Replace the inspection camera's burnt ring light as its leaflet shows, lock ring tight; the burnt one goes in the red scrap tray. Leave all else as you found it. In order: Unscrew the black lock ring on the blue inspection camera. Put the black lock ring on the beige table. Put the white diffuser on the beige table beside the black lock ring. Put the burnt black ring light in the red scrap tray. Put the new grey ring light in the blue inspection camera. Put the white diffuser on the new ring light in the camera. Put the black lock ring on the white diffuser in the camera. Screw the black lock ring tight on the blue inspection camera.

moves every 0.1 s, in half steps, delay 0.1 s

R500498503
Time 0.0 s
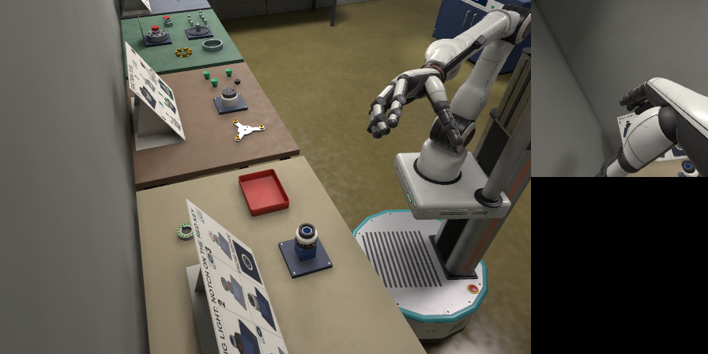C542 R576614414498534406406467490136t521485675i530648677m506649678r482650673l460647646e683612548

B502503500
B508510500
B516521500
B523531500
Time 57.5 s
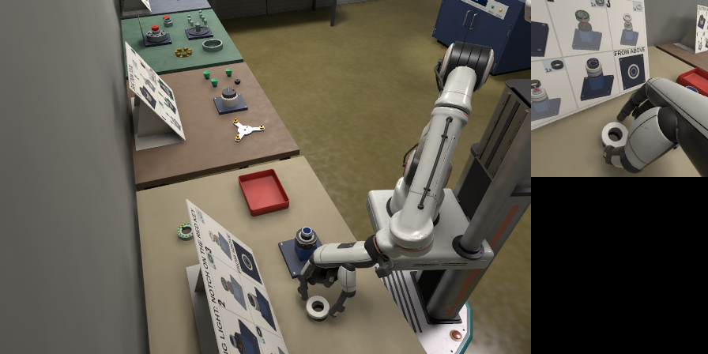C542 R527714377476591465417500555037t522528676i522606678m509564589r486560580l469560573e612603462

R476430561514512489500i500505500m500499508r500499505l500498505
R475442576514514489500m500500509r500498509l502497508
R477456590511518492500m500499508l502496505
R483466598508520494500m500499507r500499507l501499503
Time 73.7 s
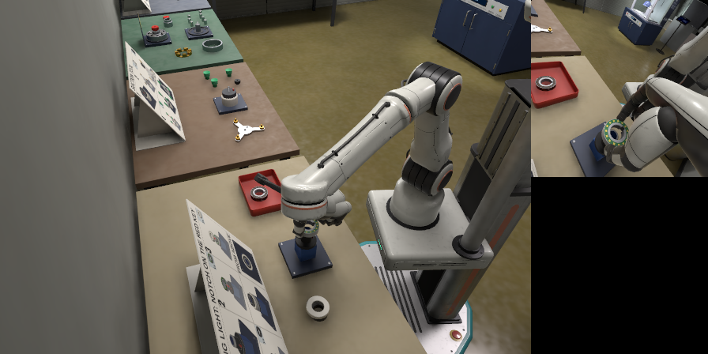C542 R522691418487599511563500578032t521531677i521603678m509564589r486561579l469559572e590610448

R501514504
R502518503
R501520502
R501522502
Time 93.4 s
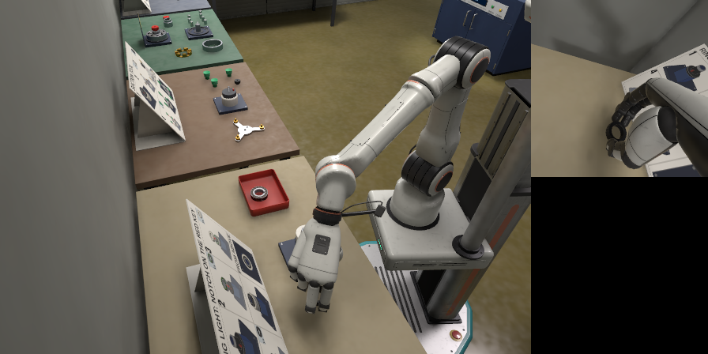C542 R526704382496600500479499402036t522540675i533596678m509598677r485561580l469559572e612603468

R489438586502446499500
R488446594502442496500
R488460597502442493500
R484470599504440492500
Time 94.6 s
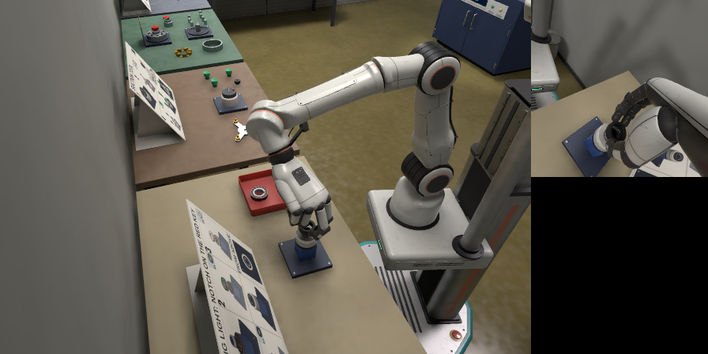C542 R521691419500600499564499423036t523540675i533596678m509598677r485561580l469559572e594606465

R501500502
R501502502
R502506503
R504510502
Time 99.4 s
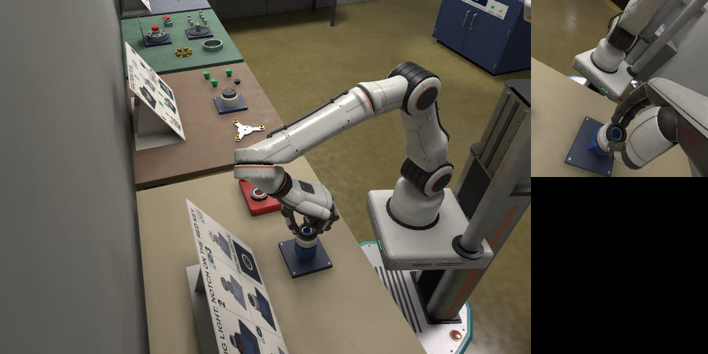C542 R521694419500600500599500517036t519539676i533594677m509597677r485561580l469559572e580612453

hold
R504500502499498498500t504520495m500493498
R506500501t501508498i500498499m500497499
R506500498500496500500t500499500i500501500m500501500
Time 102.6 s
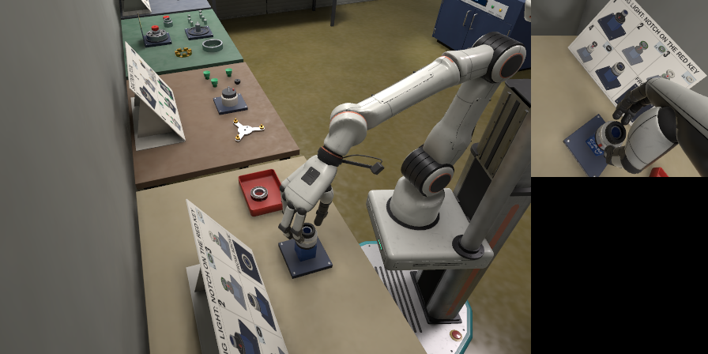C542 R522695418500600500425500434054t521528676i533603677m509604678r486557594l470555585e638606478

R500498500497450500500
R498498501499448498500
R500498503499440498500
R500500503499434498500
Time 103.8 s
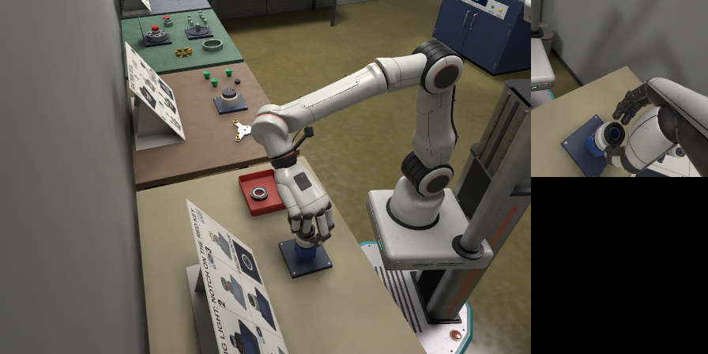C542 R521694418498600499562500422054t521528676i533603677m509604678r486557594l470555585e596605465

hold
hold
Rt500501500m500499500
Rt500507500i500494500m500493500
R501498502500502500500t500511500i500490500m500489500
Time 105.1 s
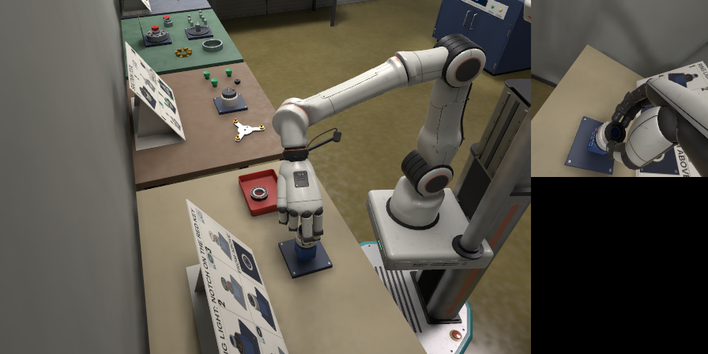C542 R521695418501600501502501400037t520538676i533596677m509595677r486557589l470556581e612603469

R503498500498574504500r500501496l500501497
R504498499500566503500r500501496l500500497
R504496499501556504500m499490497r500501496l500501497
R503498500501552504500
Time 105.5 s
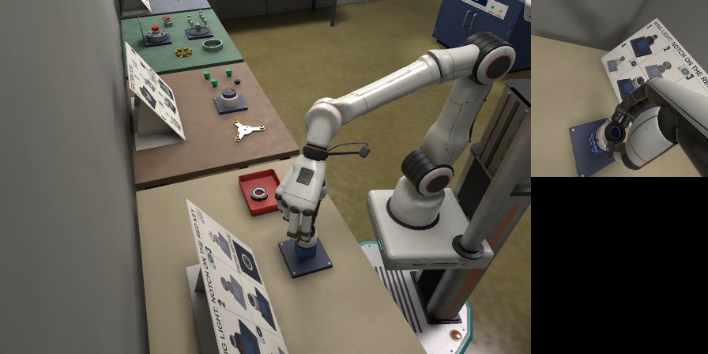C542 R521695418502600500448501415036t520538676i534595677m509595677r486558584l470557576e630604474

R503498500501548502500t504522495r499501497l500501498
R503498500501546502500
R503498500501542502500r499502498l500501498
R503498500501540502500
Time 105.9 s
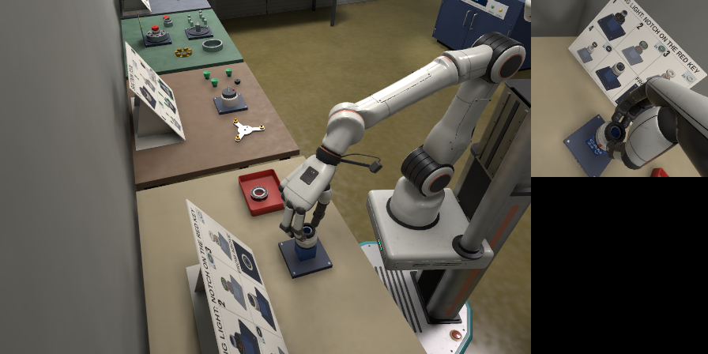C542 R521695418501600499417500444036t520538676i534596677m509595677r486558581l469558573e639606480

R502498499501538502500
R502498499501540502500r500502499
R502498499503540500500
R502500499503544500500
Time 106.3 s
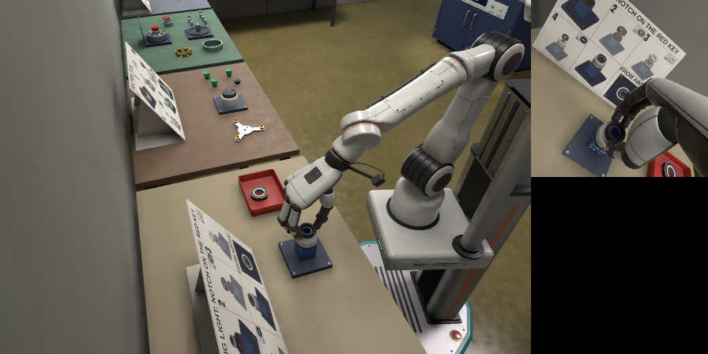C542 R522694418500600499404500471036t520538676i534596678m509595677r486561580l469559572e638607483

R500500500503550500500
R500498500503556500500
R500498500503566500500
R500498500503574500500
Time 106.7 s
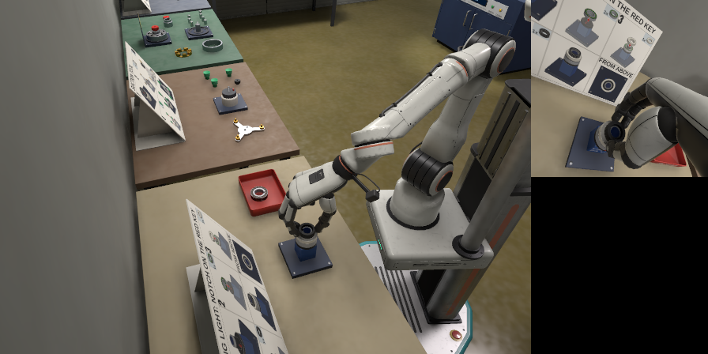C542 R522694418500600499400500505036t521538676i534596678m509595677r486561579l469559572e634606484

R500498500502586499500
R498498501502598499500
R498498501503604498500
R498498501503604498500
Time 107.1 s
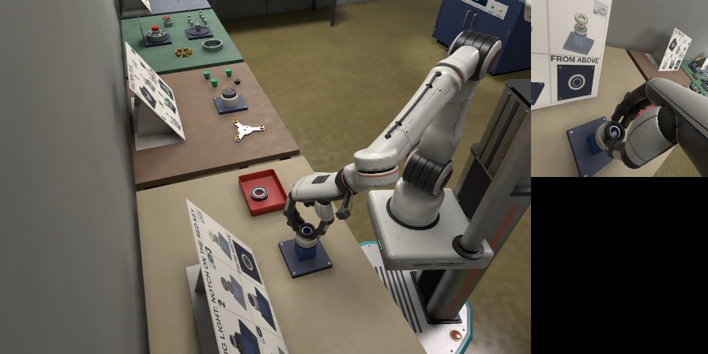C542 R522694418499600498430501572036t522538676i534596678m509594677r486561579l469559572e615603469

R498498501503604498500
R498498501503604498500
R500498503500604497500
R498498504500604497500
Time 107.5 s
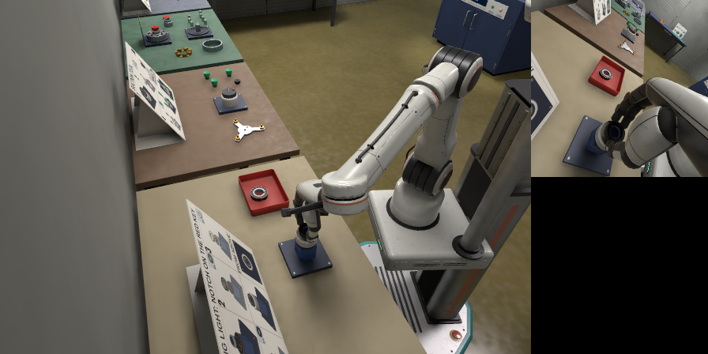C542 R522695418499600500503500600036t522538676i534596678m509594677r486561579l469559572e597606453

R500498503500604497500
R500498503500604497500
R501498504499604498500
R501498504499602498500
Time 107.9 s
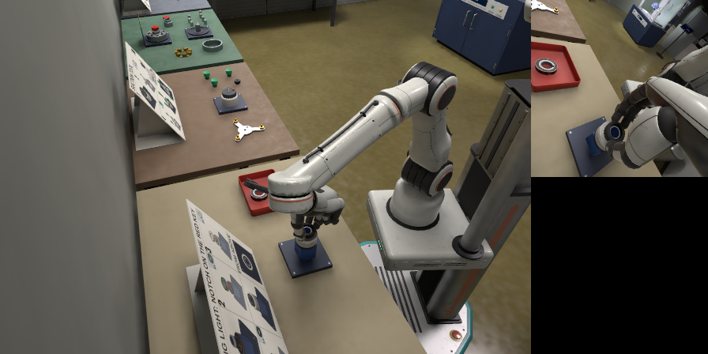C542 R521695418499600500566500575036t521538676i534596678m508594677r486561579l469559572e586611449

R501498504499586498500t501522494m500491497
R502496503499562498500
R504496505497532500500
R504498505497512500500
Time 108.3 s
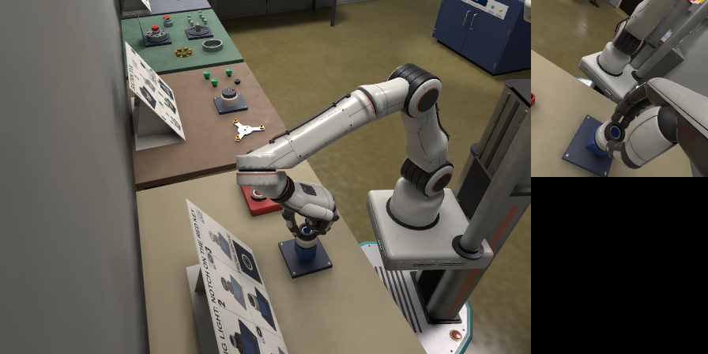C542 R521695418500600501598500519036t520538676i534596678m509594677r486561579l469559572e580612452

hold
R504496502
Rt503518495i499492498m500492497
R504498502t501507498i500497499m500497499
R504498502500498500500t500499500i500501500m500501500
R502498503500496500500t500499500
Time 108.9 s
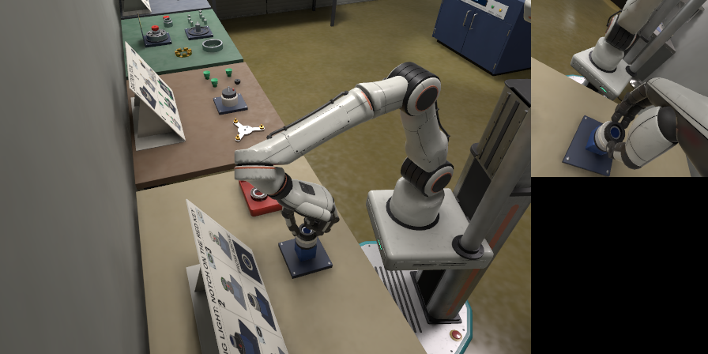C542 R521695418500600500599500517037t520537676i534595677m509594677r486561579l469559572e580612452

R502498503500494500500t500499500i500502500m500502500
R502498503500478500500t500499500i500503500m500503500
R501500502500456500500t500495500i500505500m500506500r500499501l500499501
R503500500500430500500t501493500i500506500m500507500r500498506l500498505
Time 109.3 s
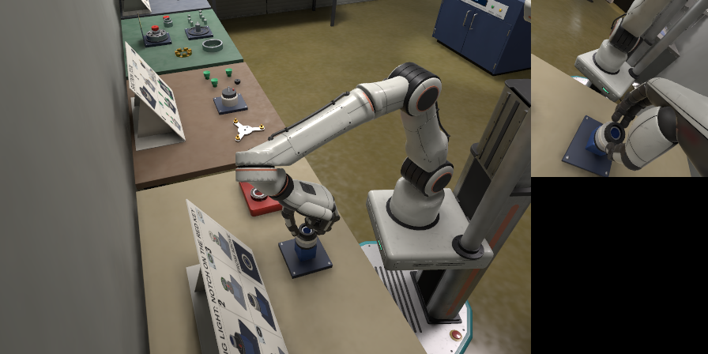C542 R521695418500600500596500530042t520534676i534598677m509597677r486561579l469559572e581612451

R503498500500408500500t501494500r500498505
R501498502501398502500t501498500m500503500r500498509l501498508
R502498503503396500500r500500506l501499505
R502498503503396500500r500500505l500500504
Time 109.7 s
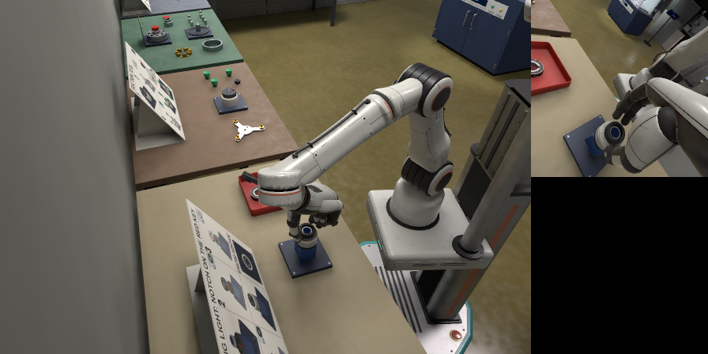C542 R521695418500600499554501584054t521528676i534604677m509604677r486558588l469556579e590609449

R501496502501396502500r500500503l501500502
R501496502501396502500r500500503l501500502
R503496500501396502500r500499502l501500502
R503498500498396501500r500499502l500500502
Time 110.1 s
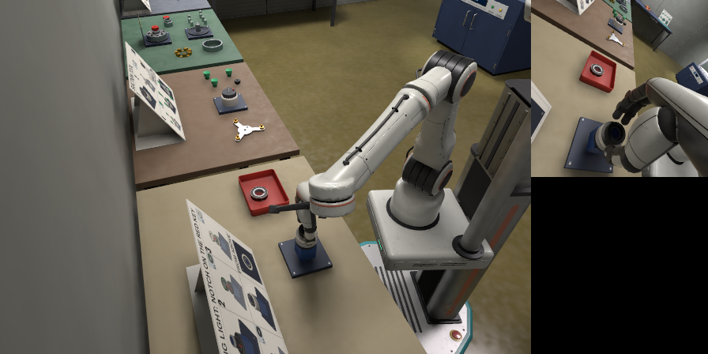C542 R521695418501600500487500599054t521529676i534604677m509604677r486558592l470556582e602605456

R501498502498396501500
R502498503498394501500l500499501
R504496502497398502500
R503496500497408502500
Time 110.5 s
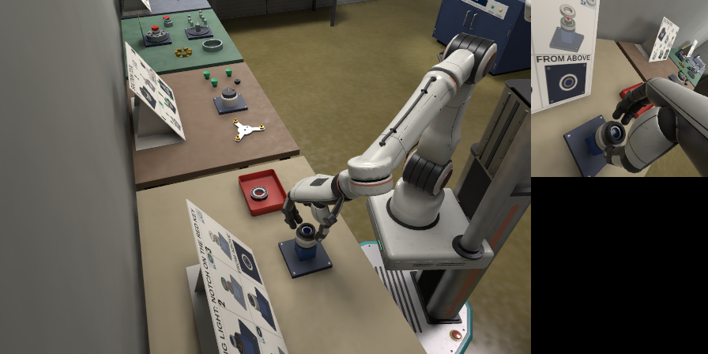C542 R521695418502600501415501552054t521529676i534604677m509604677r486557594l469556585e623603477

R502496503497418502500
R501498502497430502500
R501498502495438504500
R500498503495446504500
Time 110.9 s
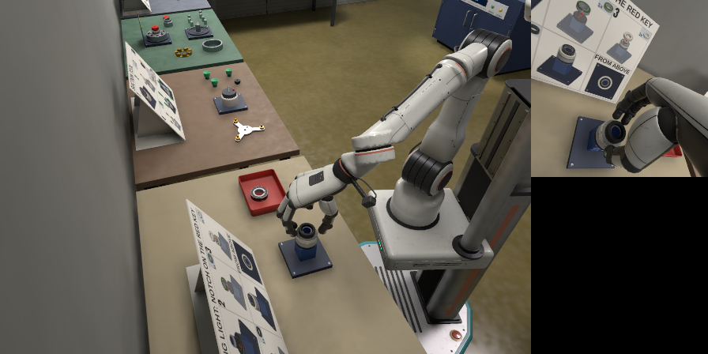C542 R522695418502600501400502501054t521529676i534604677m509604677r486557594l469555585e633605483

R498496504497454502500
R500496503497458500500
R501498502497460500500
R500498503496462501500
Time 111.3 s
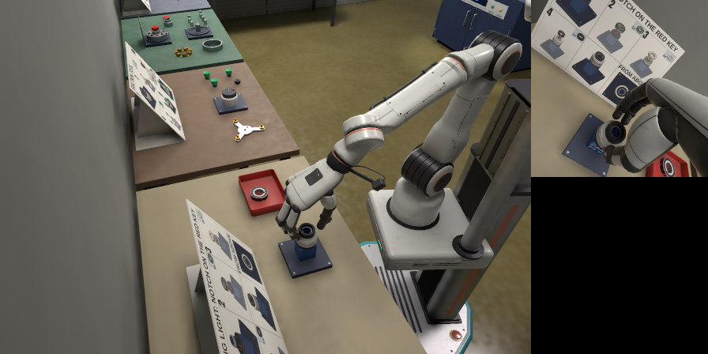C542 R522695418501600501407501464054t521529676i534604677m509604677r486557594l469555585e638606482

R500498503496462501500
R498498501497460500500
R498500501497458500500
R498500501497454500500
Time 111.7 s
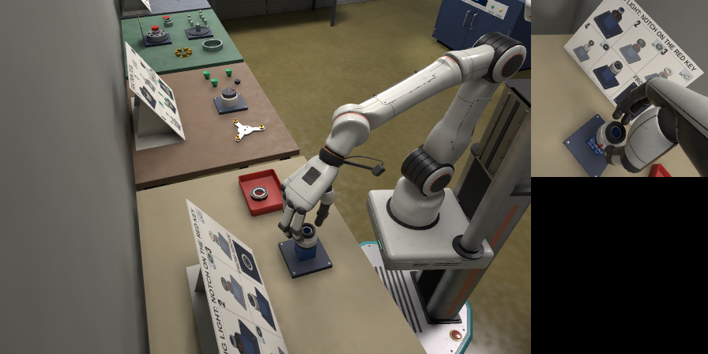C542 R522695418500600501424501434054t521529676i534604677m509604677r486557594l469555585e637605477

R498498501497450500500
R498498501497448500500
R500498503499442498500
R500500503499432498500
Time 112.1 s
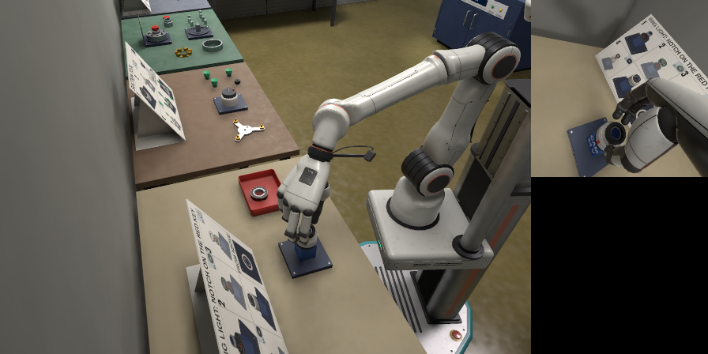C542 R522695418499600500450500413054t521529676i534604677m509604677r486557594l469555585e631604474

R498500501499426498500
R498500501500420497500
R498500501499412496500
R498500501499406496500
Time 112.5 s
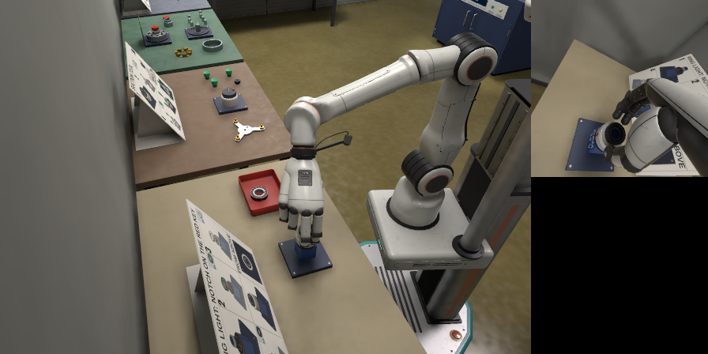C542 R522694418498600500505500400054t521529676i534604677m509604677r486557594l469555585e614603470

R498502501502420496500
R500500500502442496500
R501500502502466496500
hold
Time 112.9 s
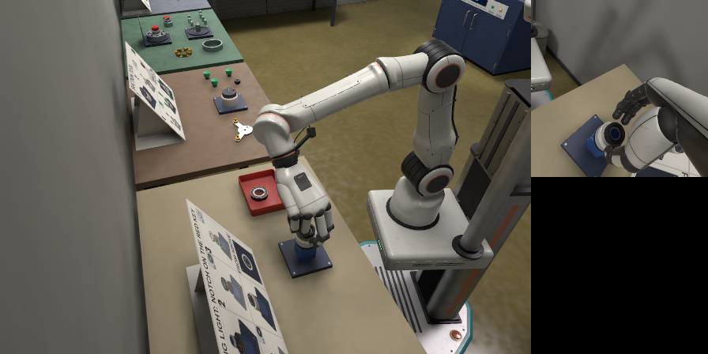C542 R521694418498600499560500420054t521529676i534604677m509604677r486557594l469555585e596605465

hold
hold
Rt500501500m500499500
R501498502500502500500t500507500i500494500m500494500
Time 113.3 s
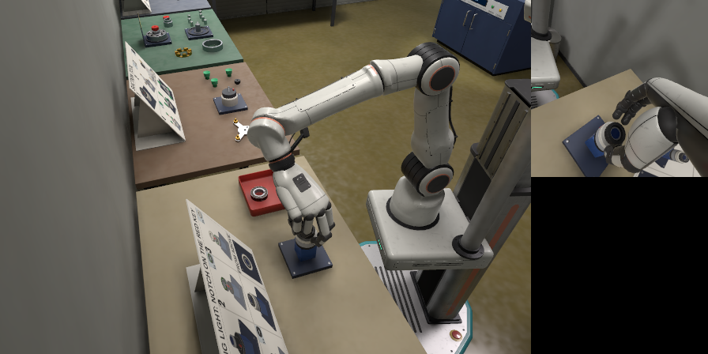C542 R521695418500600500564500423054t521529676i534604677m509604677r486557594l469555585e593606464

R501498502500504500500t500512500i500489500m500489500
R501498502500508500500t500511500m500489500
R501498502500524500500t501500500i499502500m500501500
R503500500500544500500t501507498i499502500m500501499r500500498l501501498
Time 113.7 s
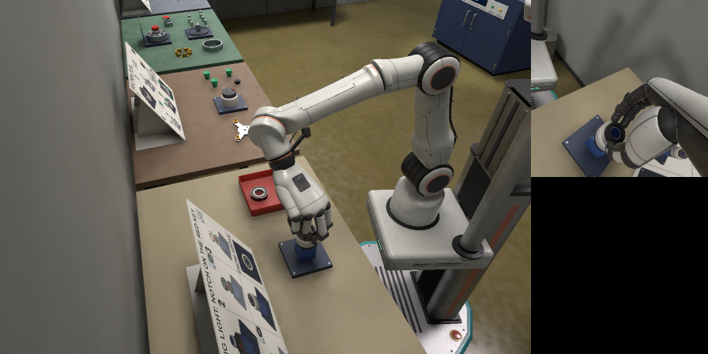C542 R521695418500600500560500420038t521535677i534595678m509595678r486557594l469555585e594606465

R504500502498568501500t502516495i499497498m500497497r500500496l501501496
R504498502498588501500t503522494i499492498m500492497r500500496
R506496501498592501500r500500496l501501496
R504496499500588503500t503522495i499491499m500490498r500500496l501501497
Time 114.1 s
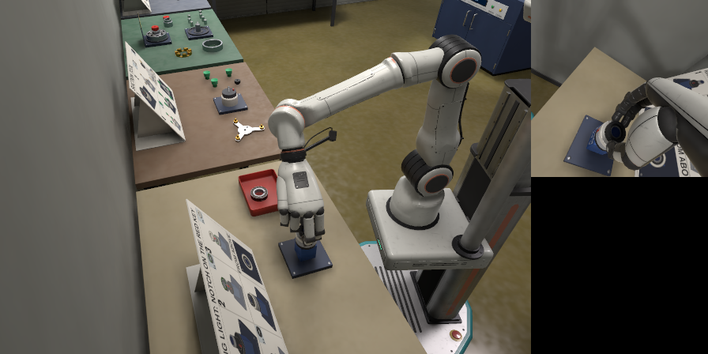C542 R521695418502600501501501400037t520538676i533596677m509596676r486557589l470556580e612603469

R504496499498578504500r500500496l501501497
R504496499498570504500i499491498r500501496l500501497
R504496499501566504500r499501496l500500497
R504498499501558504500r499501496l500501497
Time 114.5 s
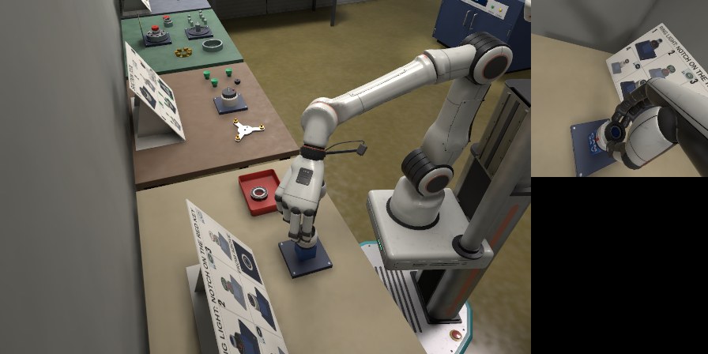C542 R521695418502600500453501412037t520538676i533595678m509595677r486558585l470558577e626603472

R504498499500550503500
R504498499501548502500r500501497l500501497
R502498499501546502500
R502498499501542502500
